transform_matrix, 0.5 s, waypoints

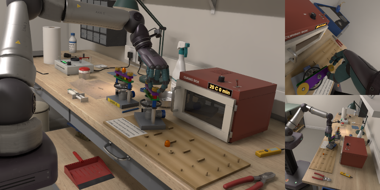R 550 60 164, 0 0 -100, 16 -99 0, 30, tips 15 24 124, 24 69 125, 6 69 125, -10 41 66, -21 39 60. Base. Camera -97 -702 456, 58 75 -31, 80 -59 7
matrix: 0.988 0.157 0.001 0.550 0.157 -0.988 0.004 0.060 0.002 -0.003 -1.000 0.164; gripper: 0.030; thumb: 0.015 0.024 0.124; index: 0.024 0.069 0.125; middle: 0.006 0.069 0.125; ring: -0.010 0.041 0.066; little: -0.021 0.039 0.060
base: 0.000 0.000 0.000

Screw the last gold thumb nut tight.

matrix: 0.397 0.918 -0.004 0.548 0.918 -0.397 0.005 0.059 0.002 -0.006 -1.000 0.163
